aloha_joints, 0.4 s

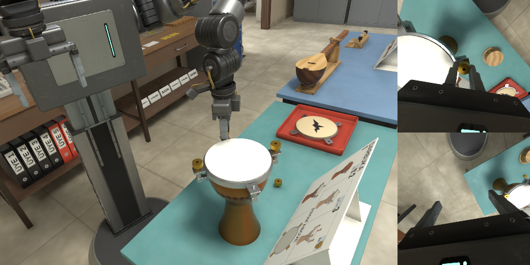R joints 136 25 -94 129 -73 41 -161, 360 -143 545, 0 0 -100, 0 100 0, 110. L joints 113 29 -126 118 -60 7 -145, 467 230 307, 0 0 -100, -66 75 0, 25. Torso joints 802. Base. Camera 989 -205 780, -69 45 -57, 60 79 -10
[1.971, 0.511, -2.194, 2.059, -1.047, 0.122, -2.524, 0.23, 2.373, 0.437, -1.648, 2.258, -1.272, 0.721, -2.807, 1.00, 0.802, 0.000, 0.000, 0.000]

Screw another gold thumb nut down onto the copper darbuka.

[1.967, 0.514, -2.188, 2.057, -1.052, 0.121, -2.480, 0.18, 2.373, 0.438, -1.648, 2.257, -1.272, 0.721, -2.808, 1.00, 0.802, 0.000, 0.000, 0.000]
